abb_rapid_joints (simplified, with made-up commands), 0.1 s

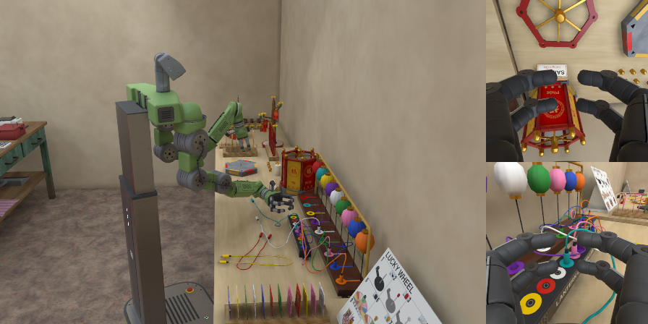R joints -22 -2 56 18 47 131 -30, 515 -287 114, 12 -99 0, -99 -12 2, 21, tips 19 -18 131, 18 19 131, -18 19 131, -18 -19 131. L joints 6 -1 69 67 106 164 -10, 562 247 233, 29 3 -96, 33 94 13, 21, tips 19 18 131, 18 -18 131, -18 -19 131, -18 19 131. Torso joints 653. Base. Camera -488 -1856 1019, 41 84 -34, 90 -44 0
T_ROB_R: MoveAbsJ [-21.6,-1.6,55.8,18.0,46.7,130.9,-30.2], v10, fine, tool0;
T_ROB_R: g_MoveTo 21.2;
T_ROB_R: Set_thumb [18.7,-18.4,130.6];
T_ROB_R: Set_index [18.4,18.8,130.8];
T_ROB_R: Set_middle [-18.4,18.7,130.6];
T_ROB_R: Set_ring [-18.4,-19.0,130.5];
T_ROB_L: MoveAbsJ [5.7,-0.8,69.4,66.7,105.6,163.7,-10.3], v10, fine, tool0;
T_ROB_L: g_MoveTo 20.6;
T_ROB_L: Set_thumb [19.0,18.3,130.8];
T_ROB_L: Set_index [18.4,-18.3,130.7];
T_ROB_L: Set_middle [-18.4,-18.7,131.1];
T_ROB_L: Set_ring [-18.4,18.8,130.7];
Set_torso [652.9];
Set_base [0.0,0.0,0.0];

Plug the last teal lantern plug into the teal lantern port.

T_ROB_R: MoveAbsJ [-23.3,-8.1,63.9,20.5,47.6,134.4,-36.9], v400, fine, tool0;
T_ROB_R: g_MoveTo 21.1;
T_ROB_R: Set_thumb [18.7,-18.3,130.7];
T_ROB_R: Set_index [18.4,18.6,130.8];
T_ROB_R: Set_middle [-18.4,19.0,131.1];
T_ROB_R: Set_ring [-18.4,-19.2,131.0];
T_ROB_L: MoveAbsJ [5.7,-1.0,69.5,66.8,105.6,163.8,-10.3], v10, fine, tool0;
T_ROB_L: Set_thumb [19.1,18.2,130.6];
T_ROB_L: Set_index [18.4,-18.2,130.7];
T_ROB_L: Set_middle [-18.4,-19.1,131.1];
T_ROB_L: Set_ring [-18.4,19.2,130.7];
Set_base [0.0,-0.1,0.0];
